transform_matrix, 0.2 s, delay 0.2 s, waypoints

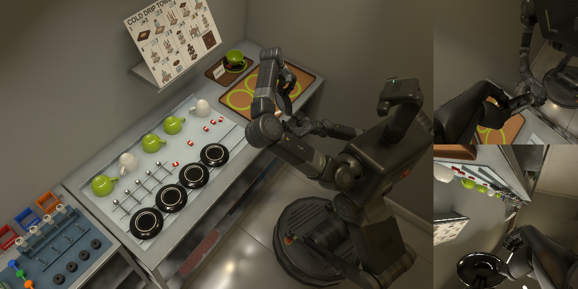R 393 108 204, 41 46 79, -8 88 -47, 31, tips 15 24 124, 21 70 126, 4 70 125, -12 70 122, -27 72 109. L 437 138 347, 1 12 -99, 12 99 12, 0, tips 16 -43 122, 23 -57 125, 7 -57 124, -10 -43 56, -22 -41 51. Base. Camera -196 877 1284, 49 -32 -81, -54 -84 0
right matrix: 0.908 -0.078 0.412 0.393 -0.134 0.877 0.461 0.108 -0.398 -0.474 0.786 0.204; gripper: 0.031; thumb: 0.015 0.024 0.124; index: 0.021 0.070 0.126; middle: 0.004 0.070 0.125; ring: -0.012 0.070 0.122; little: -0.027 0.072 0.109
left matrix: -0.993 0.121 0.014 0.437 0.122 0.986 0.116 0.138 0.001 0.117 -0.993 0.347; gripper: 0.000; thumb: 0.016 -0.043 0.122; index: 0.023 -0.057 0.125; middle: 0.007 -0.057 0.124; ring: -0.010 -0.043 0.056; little: -0.022 -0.041 0.051
base: 0.000 0.000 0.000

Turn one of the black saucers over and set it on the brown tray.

right matrix: 0.907 -0.079 0.413 0.396 -0.134 0.877 0.462 0.109 -0.399 -0.474 0.785 0.202; thumb: 0.015 0.023 0.124; index: 0.021 0.069 0.125
left matrix: -0.993 0.121 0.013 0.441 0.122 0.986 0.115 0.139 0.002 0.116 -0.993 0.346; thumb: 0.016 -0.062 0.113; index: 0.021 -0.044 0.119; middle: 0.005 -0.048 0.119; ring: -0.011 -0.042 0.056; little: -0.021 -0.041 0.051
base: 0.103 0.058 0.115
